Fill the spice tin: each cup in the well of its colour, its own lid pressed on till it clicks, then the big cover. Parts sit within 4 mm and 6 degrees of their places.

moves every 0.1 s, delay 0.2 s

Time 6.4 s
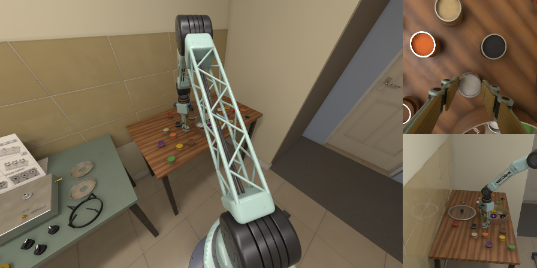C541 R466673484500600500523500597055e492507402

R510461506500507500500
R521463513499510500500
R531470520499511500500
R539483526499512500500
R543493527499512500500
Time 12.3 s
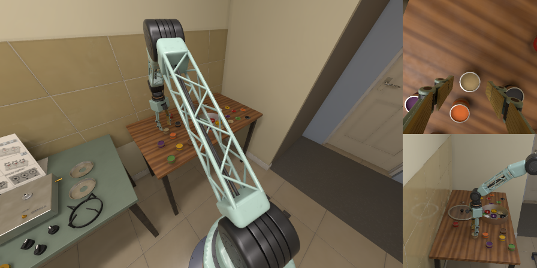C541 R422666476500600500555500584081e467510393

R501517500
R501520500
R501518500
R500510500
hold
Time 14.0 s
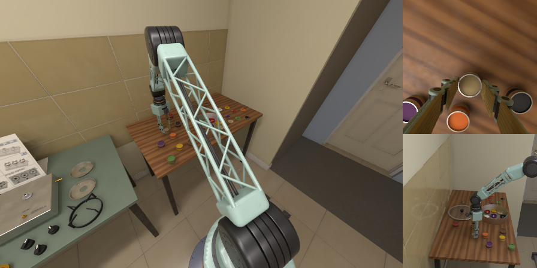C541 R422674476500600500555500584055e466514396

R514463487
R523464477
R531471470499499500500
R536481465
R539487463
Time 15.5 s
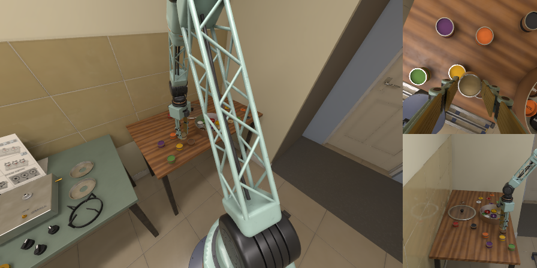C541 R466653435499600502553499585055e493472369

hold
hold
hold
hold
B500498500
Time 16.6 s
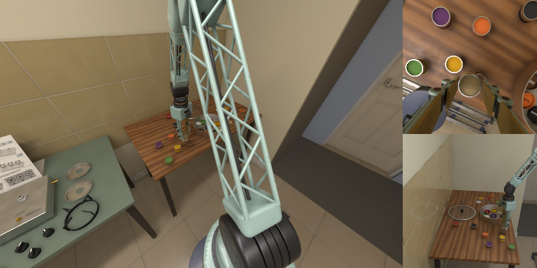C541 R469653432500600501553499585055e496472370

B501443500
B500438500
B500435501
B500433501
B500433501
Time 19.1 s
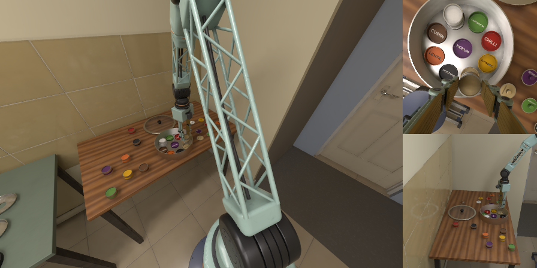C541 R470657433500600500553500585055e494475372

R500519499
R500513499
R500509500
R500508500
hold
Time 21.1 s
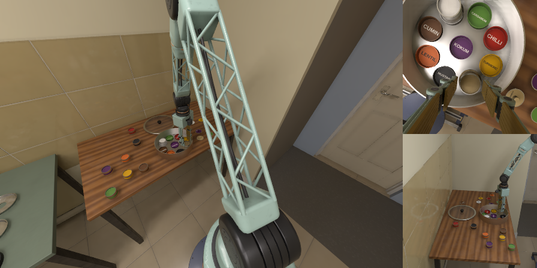C541 R469667433500600500554500584061e491481378

R447493504500506500500
R446496503500506500500
R446498504500506501500
R445500504500506501500
R446500504500506502500
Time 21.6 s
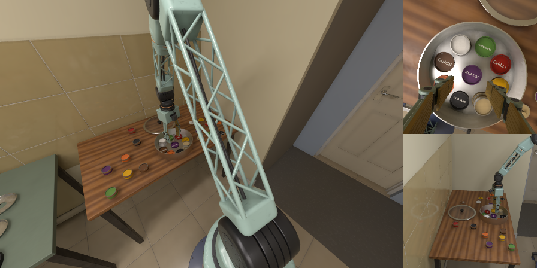C541 R441660435501600500563499577080e474483373

R445501504500506502500
R446501504500506502500
R446500504501506502500
R446502504501506502500
R446502504501506502500
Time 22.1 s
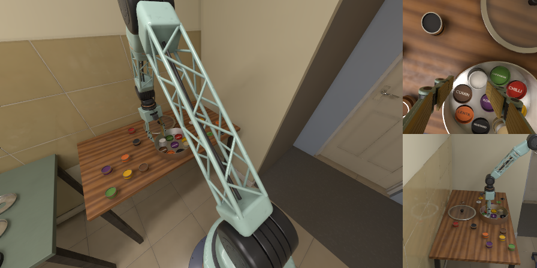C541 R413660437501600499572500570080e459492372

R446503504500506501500
R446503504501506502500
R449506504501506502500
R454508503501506502500
R466511503501504502500
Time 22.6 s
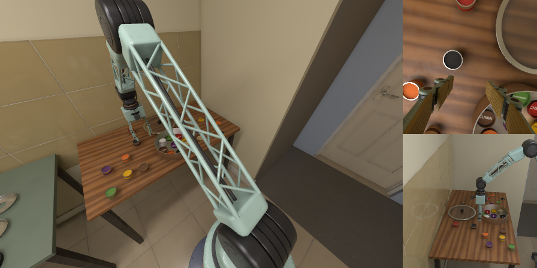C541 R384661439502600499579499561080e443504371

R480511502501502502500
R492507502
hold
hold
hold
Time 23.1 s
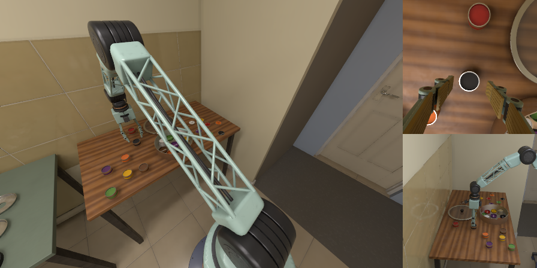C541 R372666440501600500583499556080e437511372

R500510499
R500518499
R499522500
R500517500
R500510500
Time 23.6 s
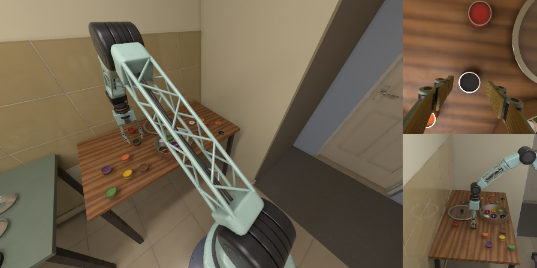C541 R372670440500600500582500557080e436514373

hold
hold
R500499500500501500460
R500500500500501500460
R500500500500500500460
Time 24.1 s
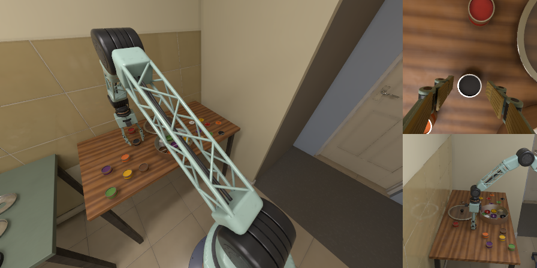C541 R372674440500600500583500556080e435515374

hold
R500500500500500500469
hold
hold
hold
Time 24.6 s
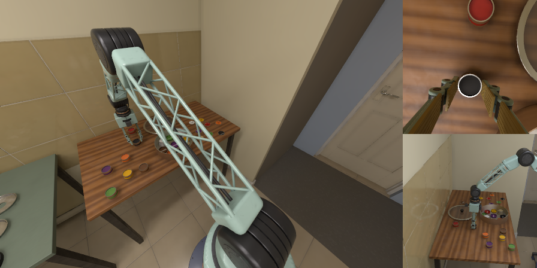C541 R372674440500600500583500556055e435515374

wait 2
R500491500
R502481500
R510467497500502500500
R520462494500504500500
R534463491499506500500
R544471489499506499500
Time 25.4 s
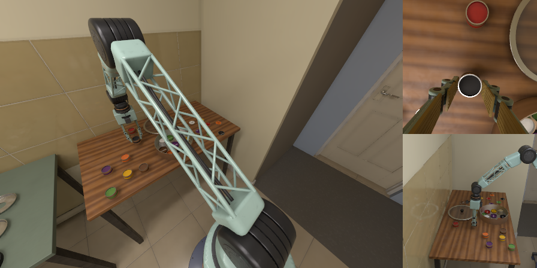C541 R374665439500600501584500554055e438510371

R552483487498506499500
R554489485498506498500
R555494486498507498500
R555497486498507498500
R556499486498506498500
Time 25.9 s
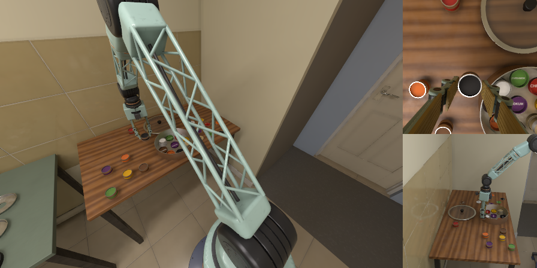C541 R401653432498600501590501543055e457487365

R556500485499506498500
R556500485499506498500
R555500485499506498500
R555500486498507498500
R555500486499507498500
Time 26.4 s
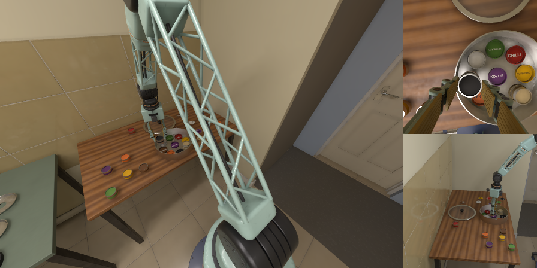C541 R431653424498600501594502533055e473476363

R553500486499506498500
R548500487499505498500
R538500490499504497500
R526500493499503497500
R513500496499502498500
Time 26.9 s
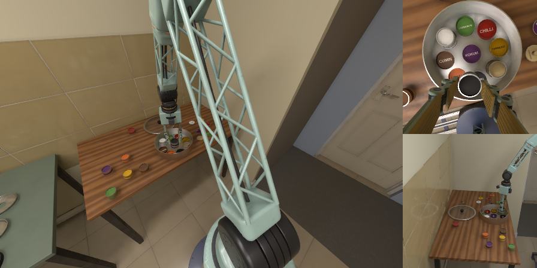C541 R455653418498600501597502524055e485469361

hold
hold
hold
hold
hold
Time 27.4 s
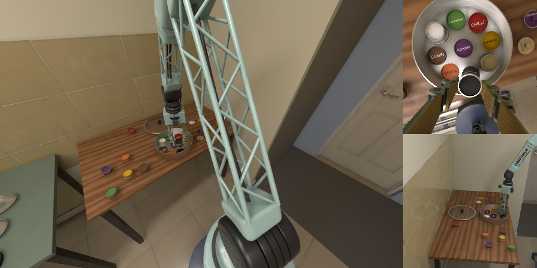C541 R460653417500600500598500521055e488468361

R501510501
R502521502
R501534503
R501537501
R500532501
R500521499
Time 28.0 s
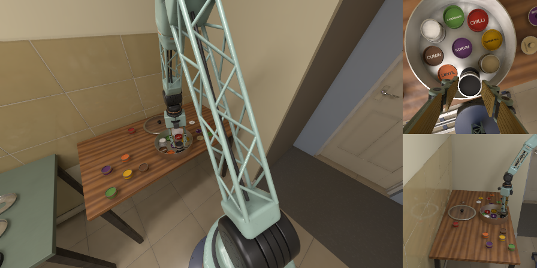C541 R460663418500600499598500521055e485476370

R500512499
R500510500
hold
R500502500
R500500500
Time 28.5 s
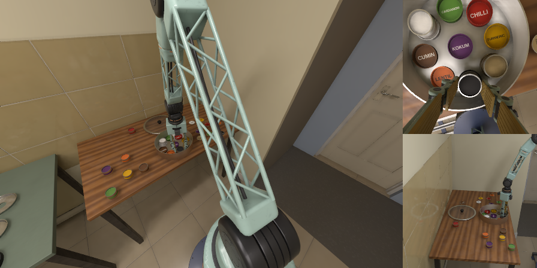C541 R460673418500600500598500521055e482481374

hold
R500500500
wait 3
R500500500500500500510
R500500500500500500506
hold
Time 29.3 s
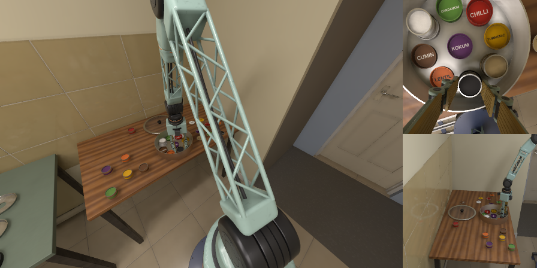C541 R460673418500600500598500521055e482481374

hold
hold
hold
R500491499
R498482497
R489476490
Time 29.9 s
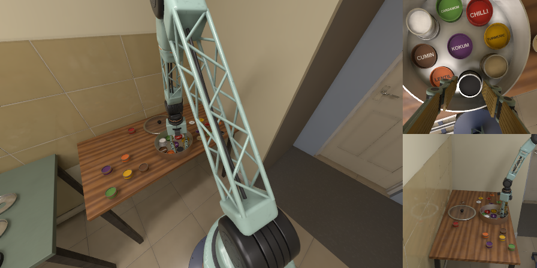C541 R460673418500600500598500521061e482481374

R479477481500500500519
R468482472
R462487466
R458494463
R458497462
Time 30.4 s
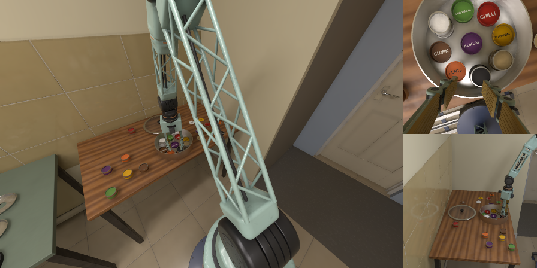C541 R450662409500600501598500521067e477472360

R457498461
R457500462
R457500461
R457501462
R457501462
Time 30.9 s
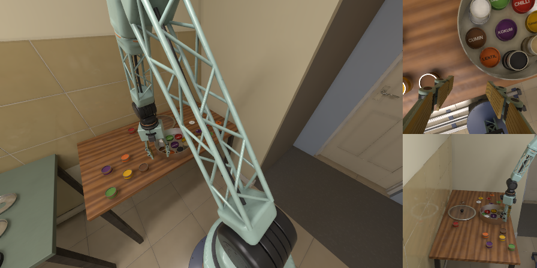C541 R428660389501600502598499521080e462471346

R458501462
R457501462
R457501462
R457500462
R457501462
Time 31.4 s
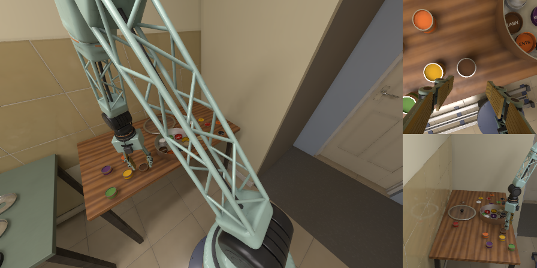C541 R406660368501600502598499521080e448472333

R457502461
R457503462
R459505464
R463508467
R472511475
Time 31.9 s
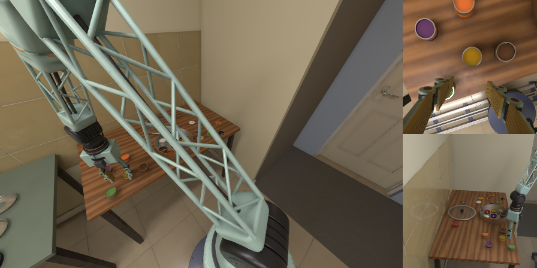C541 R386661350501600502598499521080e438474322

R482511485
R492508494
hold
R500500500
hold
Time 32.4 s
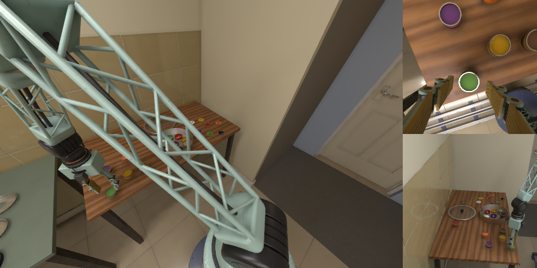C541 R374665339501600501598499521080e429480315

hold
hold
R500509500
R500518499
R500522499
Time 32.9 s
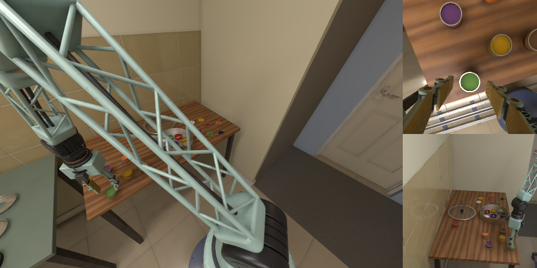C541 R373666339500600500598500521080e429480316

R500518499
R500509500500500500500
hold
R500500500
R500500500500500500460
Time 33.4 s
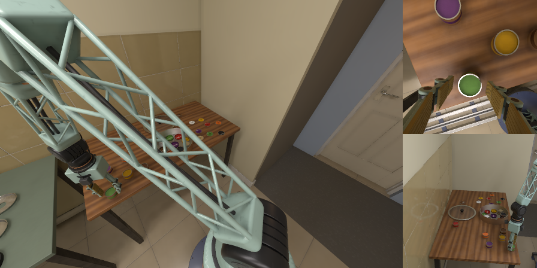C541 R373674339500600500598500521080e424485318

R500501500500500500460
R500500500500500500460
R500500500500500500462
hold
hold
